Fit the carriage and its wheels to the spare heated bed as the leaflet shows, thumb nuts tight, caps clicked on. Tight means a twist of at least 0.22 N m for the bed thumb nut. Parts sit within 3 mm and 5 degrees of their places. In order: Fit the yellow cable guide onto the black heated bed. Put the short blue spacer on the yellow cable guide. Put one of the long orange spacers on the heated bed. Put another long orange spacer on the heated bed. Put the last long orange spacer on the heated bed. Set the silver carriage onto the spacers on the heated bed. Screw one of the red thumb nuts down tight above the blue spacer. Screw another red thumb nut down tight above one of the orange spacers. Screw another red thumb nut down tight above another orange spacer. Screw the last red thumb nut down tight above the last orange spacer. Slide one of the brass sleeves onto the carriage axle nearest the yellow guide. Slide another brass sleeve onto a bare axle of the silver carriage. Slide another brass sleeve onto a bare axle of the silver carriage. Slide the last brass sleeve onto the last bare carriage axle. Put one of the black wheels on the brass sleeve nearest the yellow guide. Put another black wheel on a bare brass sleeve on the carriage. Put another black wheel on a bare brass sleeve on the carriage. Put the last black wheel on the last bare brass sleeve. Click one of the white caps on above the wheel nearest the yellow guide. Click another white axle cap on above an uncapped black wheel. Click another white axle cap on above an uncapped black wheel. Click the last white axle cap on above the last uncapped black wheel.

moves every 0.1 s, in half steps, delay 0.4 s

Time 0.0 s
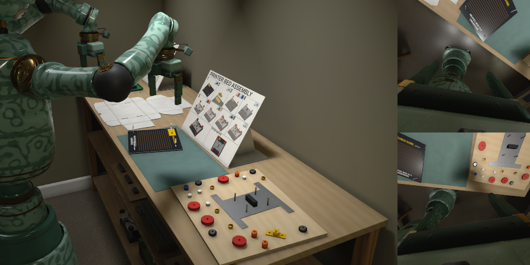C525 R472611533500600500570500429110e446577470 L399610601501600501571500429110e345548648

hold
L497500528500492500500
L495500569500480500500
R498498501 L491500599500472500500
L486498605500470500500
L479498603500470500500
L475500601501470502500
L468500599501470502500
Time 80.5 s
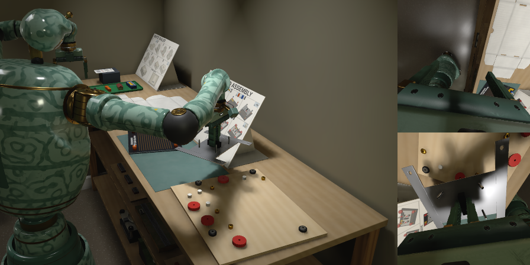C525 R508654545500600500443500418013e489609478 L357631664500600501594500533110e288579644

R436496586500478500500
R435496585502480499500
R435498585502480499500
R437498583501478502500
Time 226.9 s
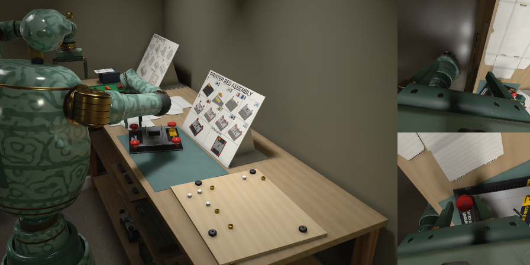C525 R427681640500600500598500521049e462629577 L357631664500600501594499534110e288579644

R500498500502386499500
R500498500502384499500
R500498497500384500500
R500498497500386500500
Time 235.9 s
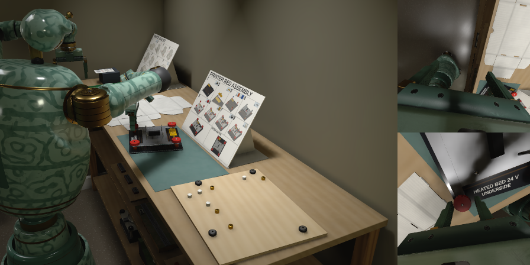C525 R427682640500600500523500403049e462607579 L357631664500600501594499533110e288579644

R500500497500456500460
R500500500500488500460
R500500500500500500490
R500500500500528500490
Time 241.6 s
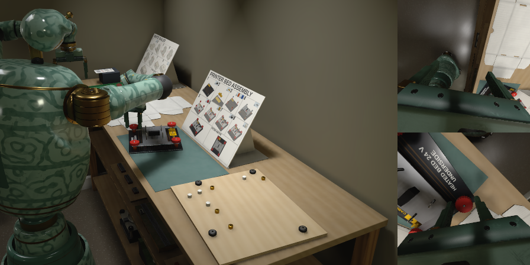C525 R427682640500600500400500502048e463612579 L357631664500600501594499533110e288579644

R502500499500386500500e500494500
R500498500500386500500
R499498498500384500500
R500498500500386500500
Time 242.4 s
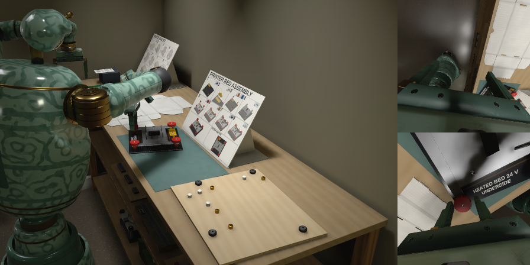C525 R427682640500600500514500401048e462607580 L357631664500600501594499533110e288579644

R499498498500458500460
R502498499500488500464
hold
R502498499500526500500
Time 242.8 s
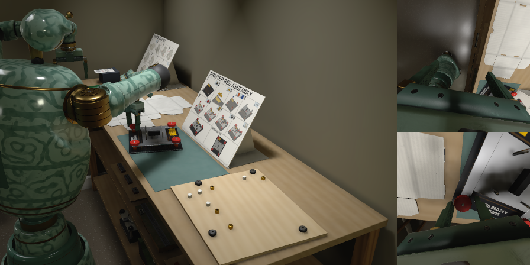C525 R427682640500600500583500444046e461605580 L357631664500600501594499533110e288579644

R502498499500572500500
R502498499500604500500
R502498499500614500500
R502498499500616500500
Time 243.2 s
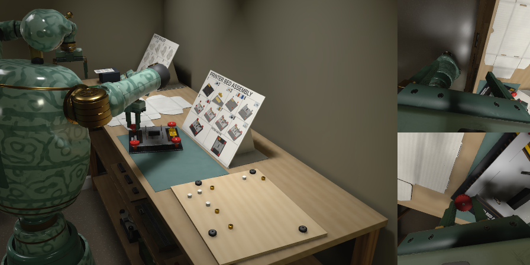C525 R427682640500600500588500452036e461605580 L357631664500600501594499534110e288579644

R502498496500616500500e506516498
R502498496498614501500
R502498496498614501500
R502498496498616501500
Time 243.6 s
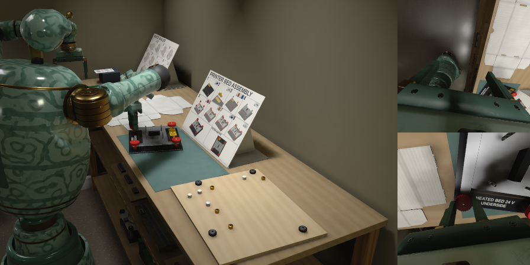C525 R427682640500600501532501405036e461606580 L357631664500600501594499534110e288579644

R502498496498616501500
R502498496498616501500
R502498496498616501500
R501498494498616501500
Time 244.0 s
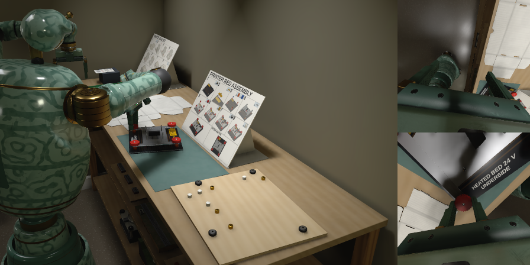C525 R427682640500600501450500413036e462610579 L357631664500600501594499533110e288579644

R501498494498614501500
R499498496498616501500e503524497
R499498496498616501500
R497498497498614501500
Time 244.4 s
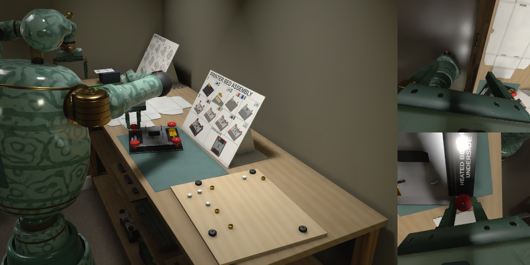C525 R427682640500600501402500481036e463612579 L357631664500600501594499533110e288579644

R499498498500614503500
R499498498501614502500
R497498500501614502500
R497498500501608502500
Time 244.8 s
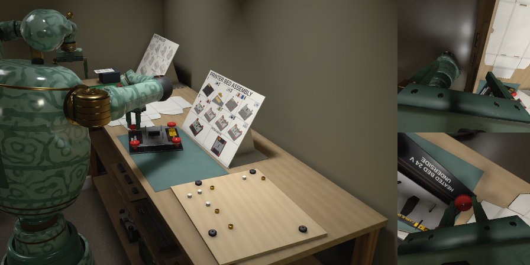C525 R427682640501600500422500562036e463617578 L357631664500600501594500533110e288580644

R496498501501594502500
R497498503501582502500
R498498501500574500500
R498498501500556500500
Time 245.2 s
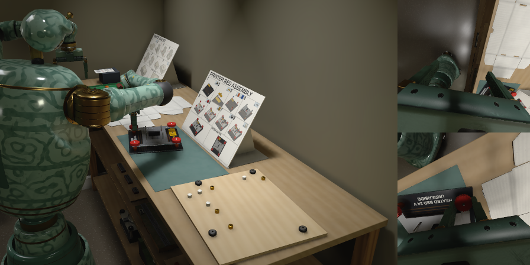C525 R428682640501600500494500600036e464621578 L357631664500600501594499533110e288580644

R498498501500530500500
hold
hold
R500498500501504502513
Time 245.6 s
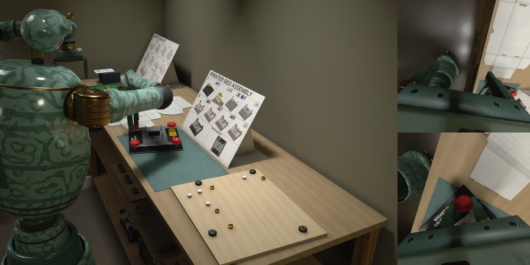C525 R427682640500600500548500588036e463623577 L357631664500600501594499534110e288580644

hold
R500498500500502500500
hold
hold
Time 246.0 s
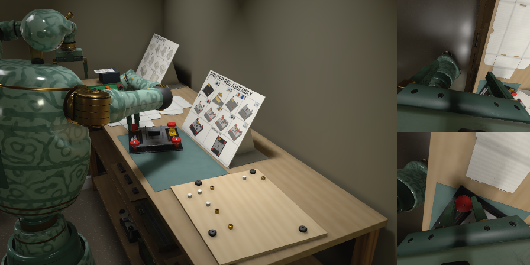C525 R427682640500600500554500584035e463624577 L357631664500600501594499534110e288580644

hold
R500474497500498500500
R505450491500494500487
R523448468500480500500
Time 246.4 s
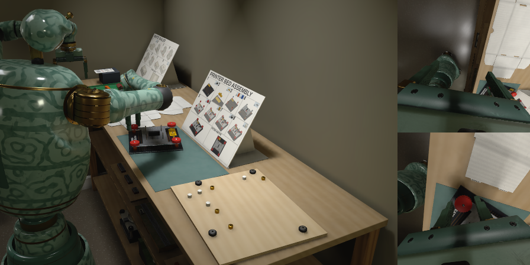C525 R427682640500600500555500583048e463624577 L357631664500600501594499533110e288580644

R540462441500468500500
R551480427500464500500
R554494421500462500500
R556500420500460500500
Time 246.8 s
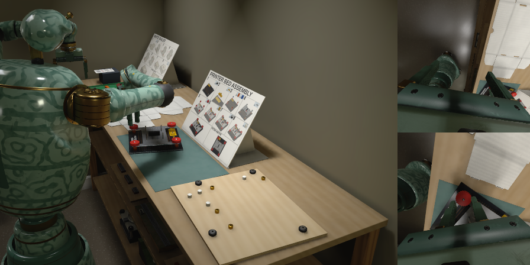C525 R429674637500600500549500587035e467619575 L357631664500600501594499533110e288580644

R555500419497460500500
R555500419497460500500
R556500420499460498500
R556500420499460498500
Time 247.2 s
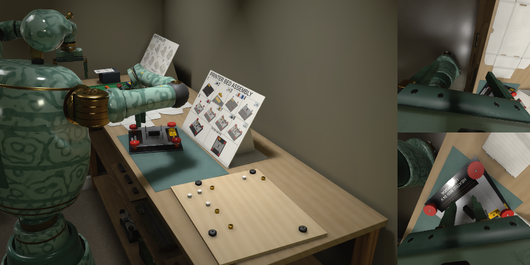C525 R441672621500600501523499597035e482616561 L357631664500600501594499533110e288580644

R555502419498462501500
R555500419498462501500
R556500420497460500500
R556500420499460498500
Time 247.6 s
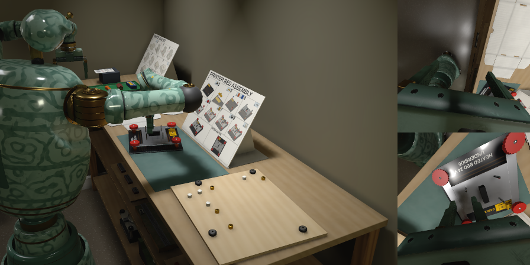C525 R453672604501600501494499600035e492613543 L357631664500600501594499533110e288580644

R556500420499460498500
R555500419497462500500
R554500421498462501500
R554500421500460500500
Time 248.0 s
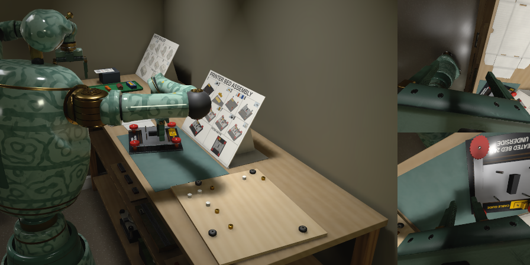C525 R465672587500600501466499594035e497611522 L357631664500600501594499533110e288580644

R554500421499460498500
R556500420499462498500
R554500421500462500500
R554500421500462500500
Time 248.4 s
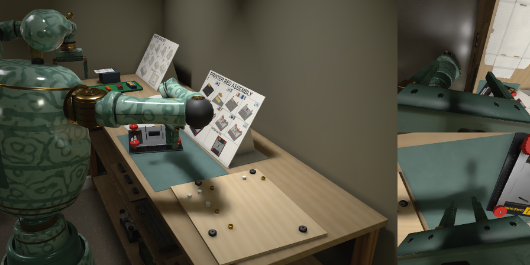C525 R477672570500600501440499580035e496610500 L357631664500600501594499533110e288580644

R554500421499462498500
R557500422499460498500
R557500422499460498500
R554500421499462498500
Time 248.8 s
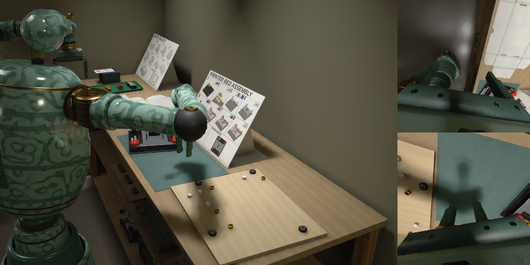C525 R489672553499600501419499559035e490611480 L357631664500600501594499533110e288580644

R554502424499462498500
R551516430499462498500e469502463
R543530439500464500500e477506475
R528540461500474500500
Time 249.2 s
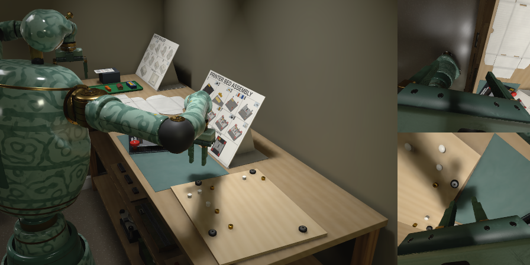C525 R501672536500600500406500533035e481611466 L357631664500600501594499533110e288580644

R512542483499486498500
R502526496499494498500
hold
hold
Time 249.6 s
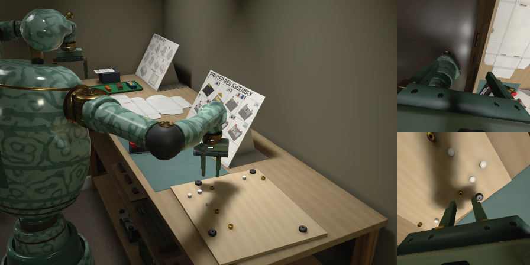C525 R510678523499600500400499509035e476612460 L357631664500600501594499533110e288580644

hold
hold
hold
hold
R500508500500500500490
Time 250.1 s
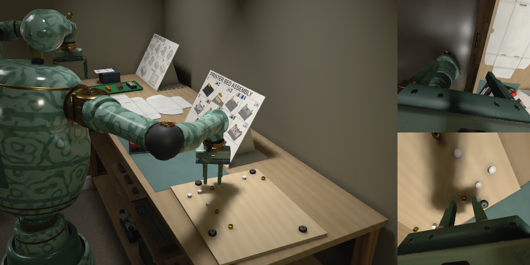C525 R510681523500600500400500506035e476612460 L357631664500600501594499533110e288579644

R500516500
R500520500
R500518500
R500514500
R500510500
hold
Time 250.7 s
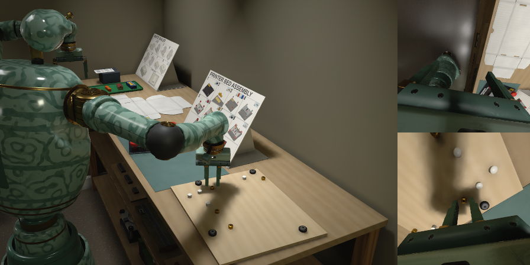C525 R510684523500600500400500506025e477612461 L357631664500600501594499533110e288580644

R499502498
R499500498500500500474
hold
hold
